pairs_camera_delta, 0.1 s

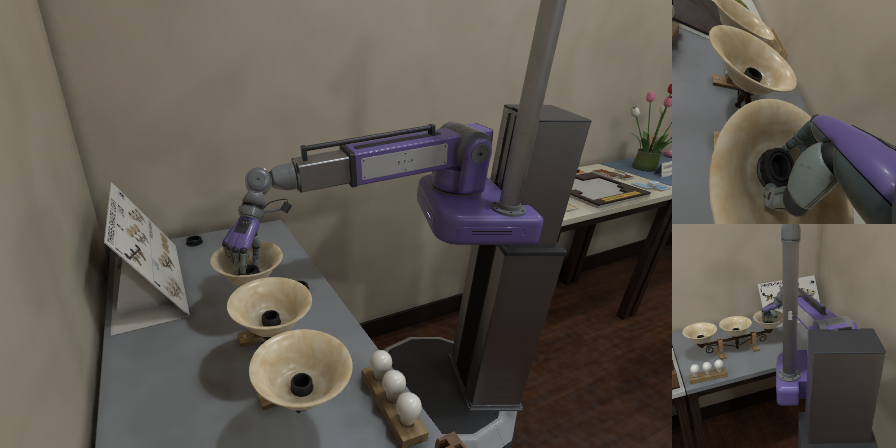R -227 119 1067, 0 89 45, -34 42 -84, 26, tips 15 15 122, 16 78 123, 7 35 83, -8 30 74, -17 31 66. Base. Camera 726, 1 -90 -44

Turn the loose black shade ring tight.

position x=+0 y=+0 z=+1 rotation rx=-0.4 ry=+25.3 rz=+13.1 grip=-15 thumb thumb_x=+2 thumb_y=+18 thumb_z=-3 index index_x=+2 index_y=-21 index_z=-3 middle middle_x=+0 middle_y=-2 middle_z=-3 ring ring_x=+0 ring_y=-1 ring_z=-3 little little_x=+1 little_y=-1 little_z=-4 | base forward=+0 left=+0 turn_left=+0.0
